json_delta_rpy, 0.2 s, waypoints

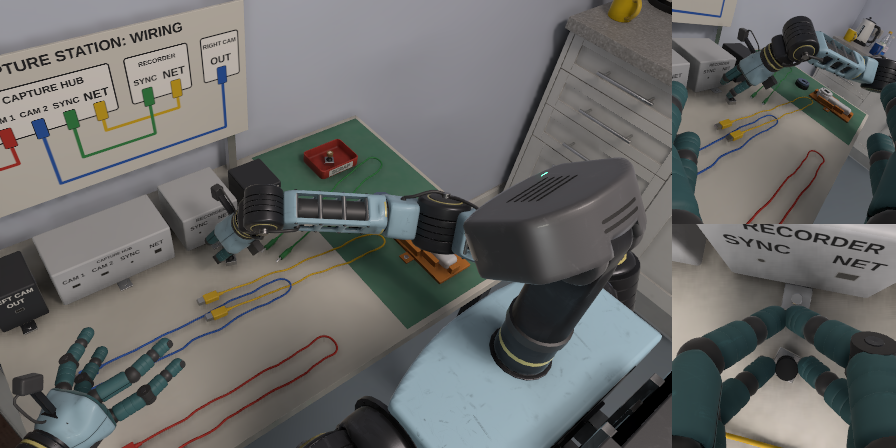R 620 65 45, 53 9 -85, 17 -99 0, 0, tips 19 -5 131, 19 8 132, -19 17 131, -19 -13 131. L 372 334 245, 51 -86 -7, -78 -49 39, 112, tips 19 66 131, 19 -66 131, -19 -66 131, -19 66 131. Base. Camera -46 394 897, 50 -47 -73, -61 -79 8

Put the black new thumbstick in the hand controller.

{"right": {"position": {"x": 0.4, "y": -0.3, "z": 12.2}, "thumb": {"thumb_x": 0.0, "thumb_y": 4.0, "thumb_z": -2.0}, "index": {"index_x": 0.0, "index_y": -4.1, "index_z": -2.4}, "middle": {"middle_x": 0.0, "middle_y": -4.6, "middle_z": -0.9}, "ring": {"ring_x": 0.0, "ring_y": 5.2, "ring_z": -1.8}}, "left": {"position": {"x": 0.0, "y": 0.1, "z": 0.0}, "rotation": {"roll": 0.1, "pitch": -0.1, "yaw": 0.0}}, "base": {"forward": 0.2, "left": 0.1, "turn_left": 0.0}}
